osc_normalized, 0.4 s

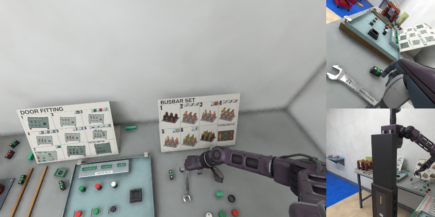R 366 -175 78, 0 0 -100, 26 97 0, 43, tips 13 0 102, 13 75 101, 5 37 63, -9 34 55, -18 32 50. Base. Head -9 49. Camera 128 -15 822, 65 -10 -75, -15 -99 0

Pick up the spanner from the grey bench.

[-0.003, 0.008, -0.228, 0.004, 0.003, 0.001, 0.53, 0.008, 0.093, -0.043, 0.009, -0.084, -0.030, 0.000, 0.000, 0.000, 0.000, 0.000, 0.000, 0.000, 0.000, 0.000, 0.000, 0.000, 0.000, 0.000, 0.000]
